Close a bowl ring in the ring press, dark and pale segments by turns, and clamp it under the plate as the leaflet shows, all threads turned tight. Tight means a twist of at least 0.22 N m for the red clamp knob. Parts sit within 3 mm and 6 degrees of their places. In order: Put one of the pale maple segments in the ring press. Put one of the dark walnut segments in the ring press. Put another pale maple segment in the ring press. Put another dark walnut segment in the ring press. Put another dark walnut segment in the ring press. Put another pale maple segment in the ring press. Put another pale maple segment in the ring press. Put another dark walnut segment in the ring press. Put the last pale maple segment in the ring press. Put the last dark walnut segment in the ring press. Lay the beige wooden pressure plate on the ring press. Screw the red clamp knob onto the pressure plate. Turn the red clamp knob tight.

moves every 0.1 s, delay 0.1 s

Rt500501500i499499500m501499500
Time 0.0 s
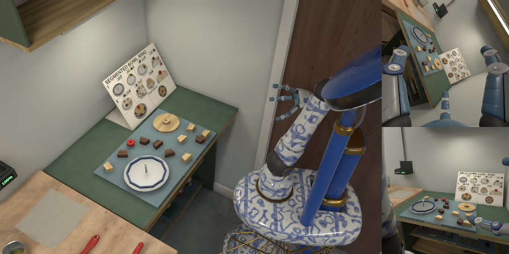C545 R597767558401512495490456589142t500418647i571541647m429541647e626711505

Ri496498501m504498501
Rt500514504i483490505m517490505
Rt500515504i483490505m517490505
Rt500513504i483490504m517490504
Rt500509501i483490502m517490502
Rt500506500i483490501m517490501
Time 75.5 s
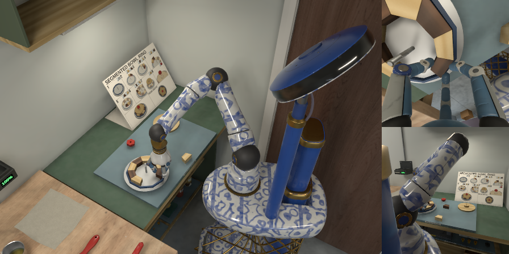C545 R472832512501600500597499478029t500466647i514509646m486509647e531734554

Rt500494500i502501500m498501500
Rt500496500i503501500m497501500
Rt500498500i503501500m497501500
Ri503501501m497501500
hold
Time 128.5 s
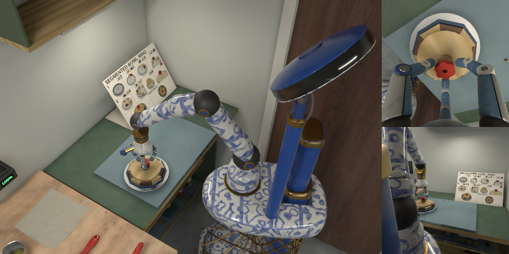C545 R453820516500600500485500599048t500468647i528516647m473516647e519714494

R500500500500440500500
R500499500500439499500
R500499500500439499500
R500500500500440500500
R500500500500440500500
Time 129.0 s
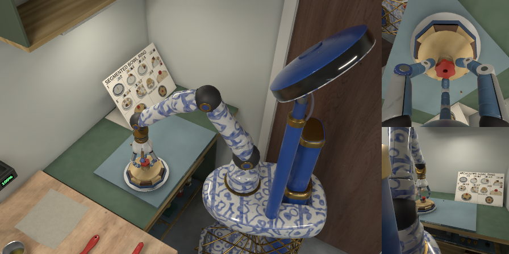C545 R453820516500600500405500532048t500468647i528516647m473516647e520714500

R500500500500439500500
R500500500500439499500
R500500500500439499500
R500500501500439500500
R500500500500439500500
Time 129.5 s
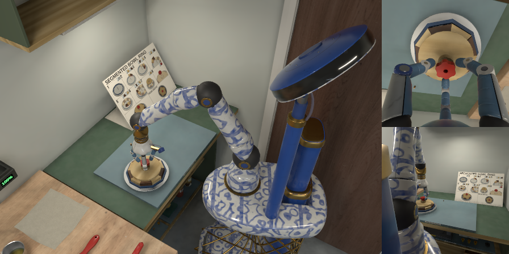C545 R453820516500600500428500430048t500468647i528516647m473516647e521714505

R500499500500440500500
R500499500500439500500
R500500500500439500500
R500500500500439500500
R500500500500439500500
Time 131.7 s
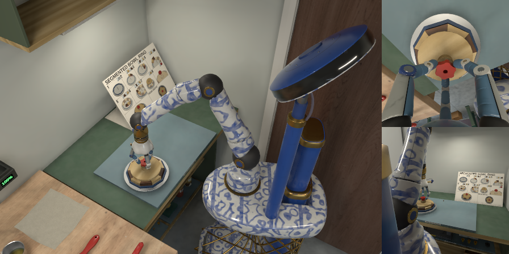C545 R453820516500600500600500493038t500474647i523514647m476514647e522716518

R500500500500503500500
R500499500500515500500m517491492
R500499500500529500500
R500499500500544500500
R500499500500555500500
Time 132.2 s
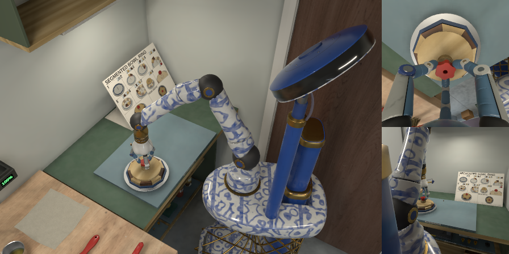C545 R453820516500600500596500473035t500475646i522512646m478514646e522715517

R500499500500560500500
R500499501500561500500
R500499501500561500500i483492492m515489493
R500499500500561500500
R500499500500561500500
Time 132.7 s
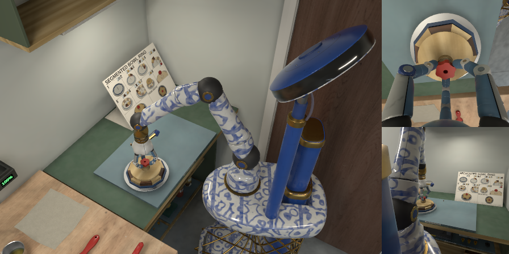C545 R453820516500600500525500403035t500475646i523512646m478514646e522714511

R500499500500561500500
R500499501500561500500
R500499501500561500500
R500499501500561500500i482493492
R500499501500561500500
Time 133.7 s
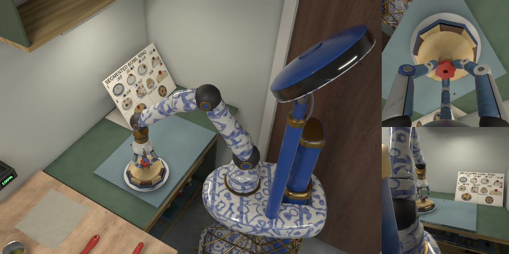C545 R453820516500600500407500537035t500475646i523512646m479513646e520714500

R500499501501561500500
R500499501501560500500
R500499501500561501500
R500499501500561501500
R500499501500561500500
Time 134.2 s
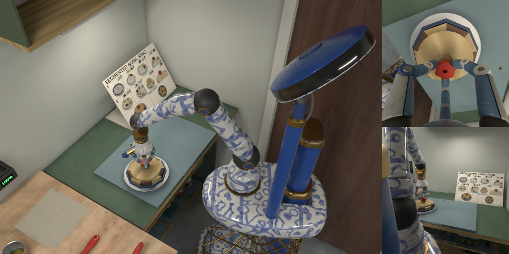C545 R453820516500600500490500600035t500474646i522512646m478513646e518715495

R500499501500561500500
R500499501500561500500
R500499501501561500500
R500499501501561500500
R500499501500561500500
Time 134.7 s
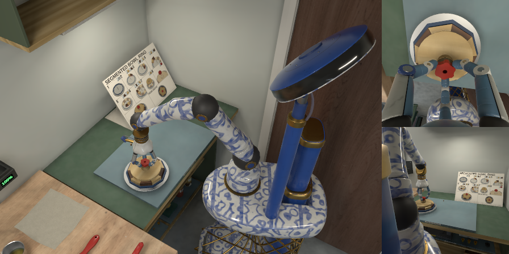C545 R453820516500600500584500554035t500474646i521512646m477513647e517716489

R500499501500558500500
R500499500500549500500
R500499500500536500500e496506484
R500499501500520500500
hold
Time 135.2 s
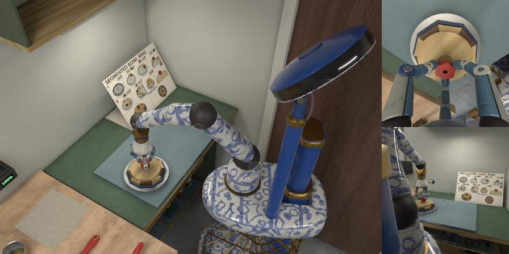C545 R453821516499600499594500465035t500475646i521513646m477513647e515718481

hold
Ri485492493m515490492
Rt500505498i493496497m508495497
Rt500499500i500500501m500500501
Ri501500500m499500500
Rt500498500i501501500m499500500
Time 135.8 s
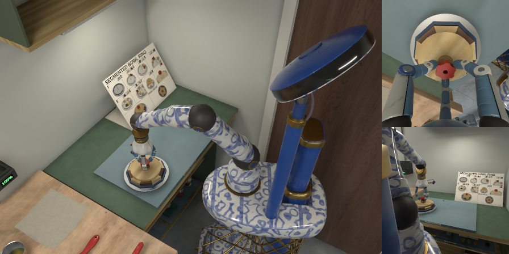C545 R453820516499600500591500459038t500474646i523514647m476514647e514719480

Rt500498500i501501499m499500499
Rt500497500i503501499m498501499
Rt500497500i503501500m497502499
hold
Rt500498500m499501500
Ri501501500
R500500500500491500500i502500500
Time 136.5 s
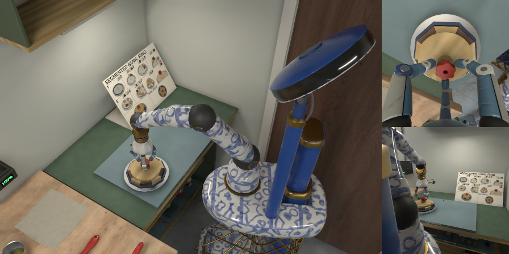C545 R453820517500600500591500460046t500470646i526515646m472516646e514719480

R500500500500478500500t500499500
R500500500500463500500i501500500
R500499500500450500500
R500500500500442500500
R500500500500439500500
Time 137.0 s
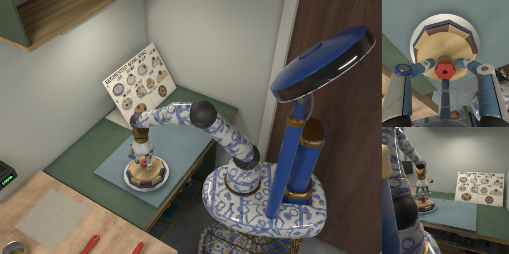C545 R453820516500600500600500508048t500468646i527516646m472516646e515717484

R501500500500439500500
R500499500500440500500
R500499500500440500500
R500500500500439500500
R500500500500439500500
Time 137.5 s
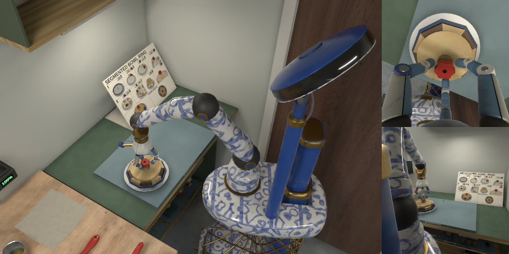C545 R453820516500600500539500592048t500468646i527516646m472516646e518715491

R500499500500439500500
R500500500500440500500
R500500500500439499500
R500500500500439499500
R500499500499440500500
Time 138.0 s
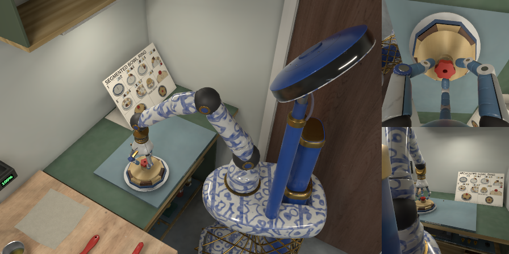C545 R453820516500600501436499576048t500468646i527516646m472516646e519714497

R500499500499440500500
R500500500500439500500
R500500500500439500500
R500500500500439500500
R500500500500440500500
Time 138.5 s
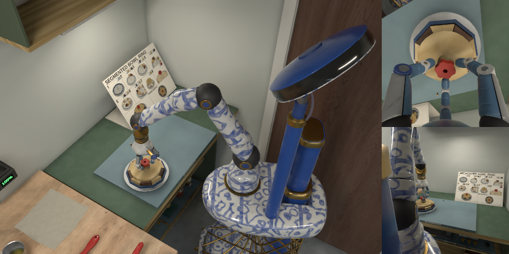C545 R453820516499600500403499477048t500468646i527516646m472516646e520714503

R500500500500439499500
R500500500500439499500
R500500500500439500500
R500500500500440501500
R500499500500439500500
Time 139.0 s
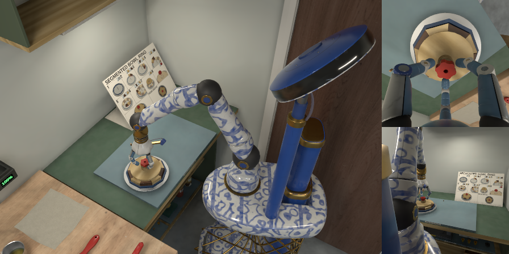C545 R453820516500600500475500403048t500468646i527516646m472516646e521714509

R500499500500439500500
R500500500500439500500
R501500500500439500500
R501500500500440500500
R500500500500447500500e501501507
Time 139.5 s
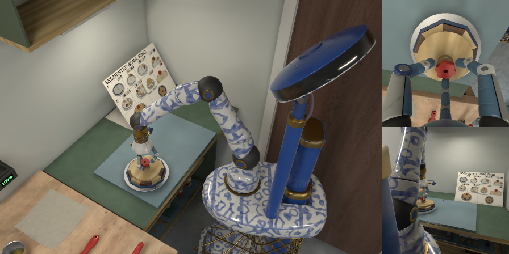C545 R453820516500600500575500434048t500468646i527516646m472516646e522715514

R500500500500457500500e501502510
R500500500500472500500
hold
hold
R500500499500500500500
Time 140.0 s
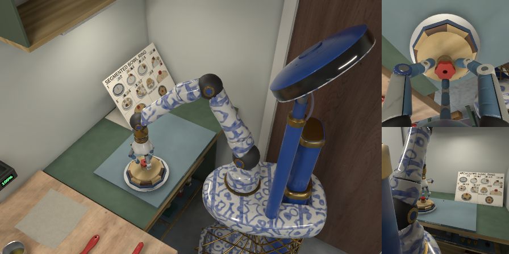C545 R453820517500600500600500493048t500468646i527516646m472516646e522716519

hold
Rt500503500i497499500m502498500
Rt500504500i496498500m504497500
Rt500504500
Rt500504500i496497500m504498500
Rt500504500i496497500m504498500
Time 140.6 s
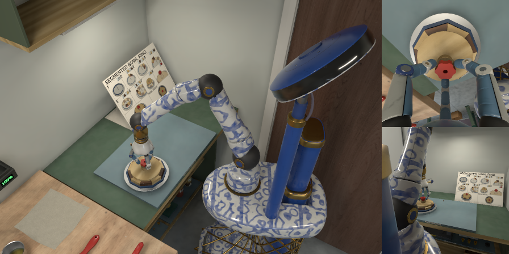C545 R453820516500600500600500493041t500472646i524514646m475514646e522716519

Rt500504500i496497500m504498500
Rt500502499i497498499m503498499
Rt500507497i490495496m510494496
Rt500512495i484491492m515491492
Rt500513495i484491492m516491492
R500499500500503501500
R500499500500514501500
R500499500500527500500
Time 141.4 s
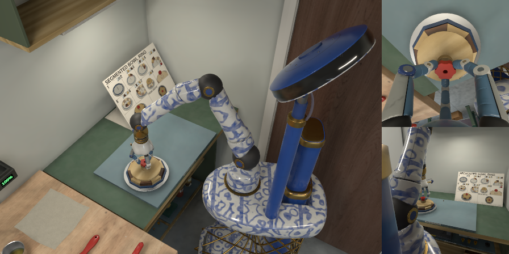C545 R453821516500600500600500492034t500475646i522512646m478513646e522716518

R500499501500542500500
R500499500500553500500
R500499500500557500500
R500499500500558500500
R500499500500558500500
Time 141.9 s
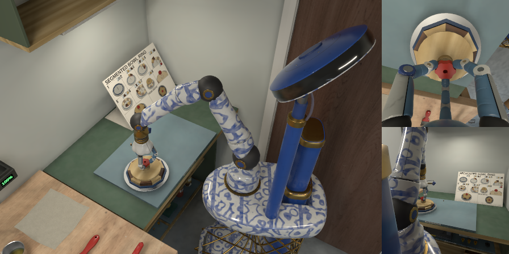C545 R453821516500600500567500426034t500475646i522512646m478513646e522715514

R500499501500558500500
R500499501500558500500
R500499500500558500500
R500499500500558500500i483491492m514489493
R500499501500558500500
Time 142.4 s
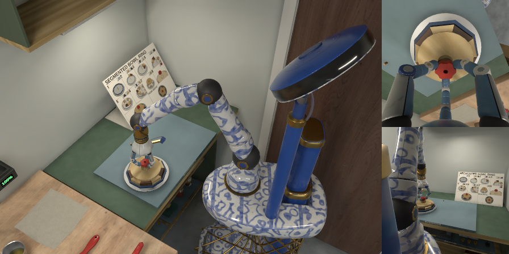C545 R453821516500600500469500405034t500475646i522512646m478513646e521714508

R500499501500558500500
R500499501500558500500
R500499501500558500500
R500499501500559501500
R500499501500558501500
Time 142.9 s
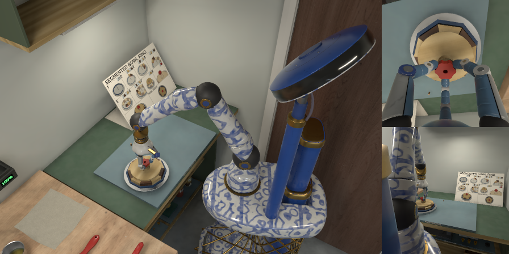C545 R453821516500600500402500479034t500475646i522512646m478513646e520714503

R500499501500558500500
R500499501500558500500
R500499501500558500500
R500499501500558500500
R500499501500558500500i483493492m514491493
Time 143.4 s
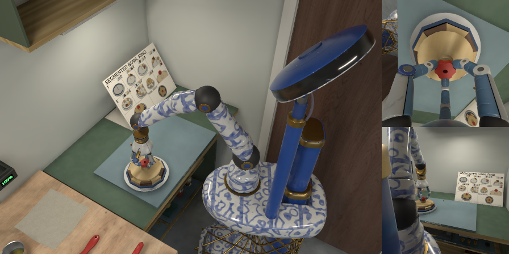C545 R453821516500600500433500574034t500475646i522512646m478512646e519714498

R500499501501558500500
R500499501501558500500
R500499501500559500500
R500499501500556500500
R500499500500546500500i485492493
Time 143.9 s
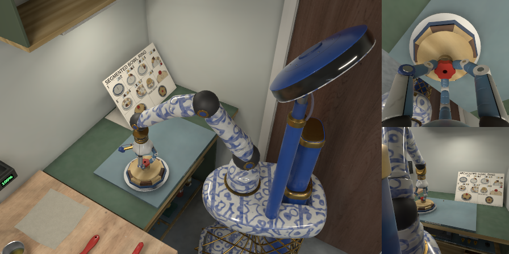C545 R453821516500600500531500595034t500474646i521512646m478512646e518715493

R500499500501537500500
R500499501501533500500
R500499501500532500500t500511496i486494494m513491494
R500499501500532500500t500512495i485493493m514491493
R500499501500532500500i484493493m514490493
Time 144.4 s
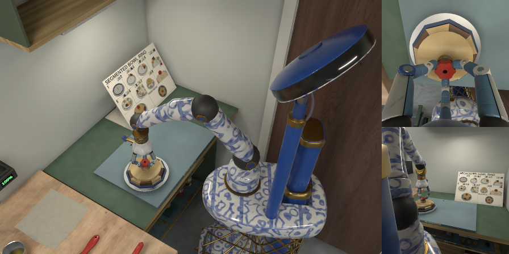C545 R453821516500600500585500552034t500475646i522512646m478513646e517716489

R500499501501532500500m514489493
R500499501501530500500i483495493m513488493
R500499501500523500500
R500499501500516500500i481496492m511486493
R500500500500498500500
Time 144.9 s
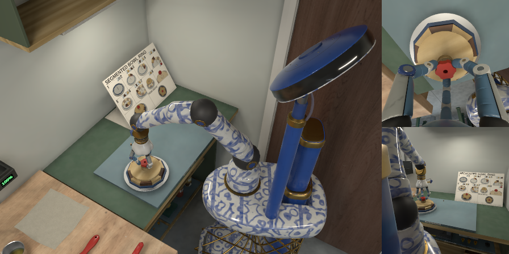C545 R453821516500600500600500504035t500475646i523510646m480516646e516717485

Ri480498492m510483493
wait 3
Rt500510496i486496494m511490494
Rt500504499i494499498m504495498
Rt500499500i500501500m499500500
Ri501501500m499500500
Rt500498500i501501500m498500500
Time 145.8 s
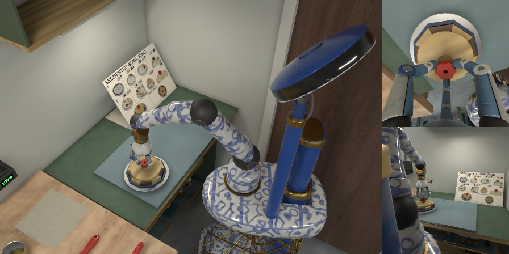C545 R452821516500600500600500506037t500474646i524511646m478516646e516717485

Rt500498500i501501500m498500500
Rt500495500i504503500m495502500
Rt500494500i505505500m494502500
Ri504504500m495501500
hold
R500499501
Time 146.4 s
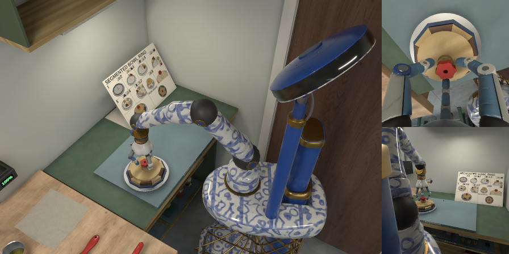C545 R453821516500600500600500505051t500467646i529516646m472518646e516717485

R500495501i500501500
R500489500
R501479500
R500469500501498502500
R500461499502493506500
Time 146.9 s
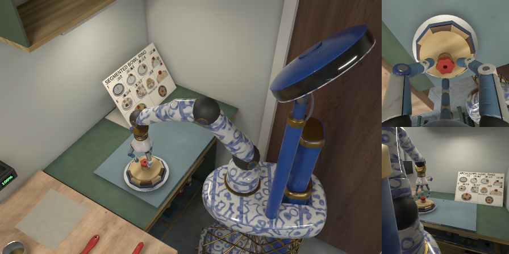C545 R453815516499600500600501506052t500467646i529517647m471517646e518716485

R501457499503488510500
R502458499505482515500
R502462500508478519500
R503472500510476521500
R503483500512476521500
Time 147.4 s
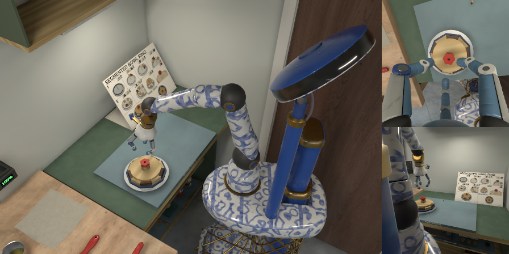C545 R453794516473596506591523535052t500467646i529517647m471517646e540706492

R502492500514477520500
R501497499514480518500
R501500498511485513500
R501501498507491508500
R500500499504496504500
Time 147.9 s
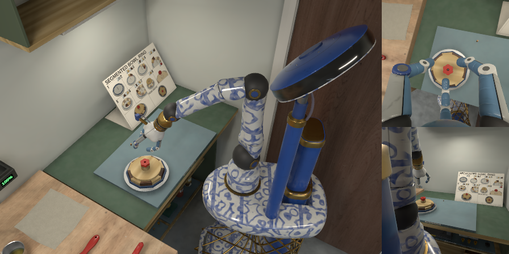C545 R453791516443582511564535569052t500466646i529517647m471517646e560703503

R500500500501499502500
hold
hold
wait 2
R500500501
hold
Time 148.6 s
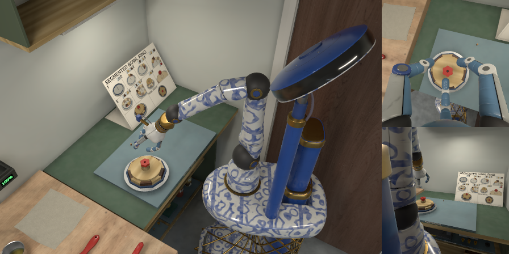C545 R453791516441580511561536571052t500466646i529517647m471517646e562704503

hold
hold
hold
hold
hold
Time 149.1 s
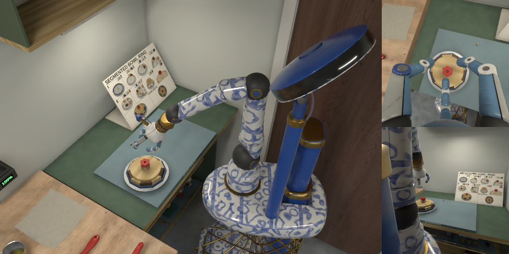C545 R453791516441580511561536571052t500466646i529517647m471517646e562704503

hold
hold
hold
hold
hold
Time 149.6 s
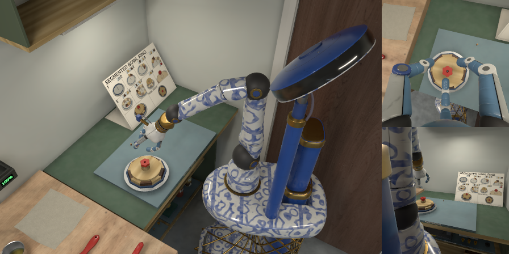C545 R453791516441580511561536571052t500466646i529517647m471517646e562704503

done
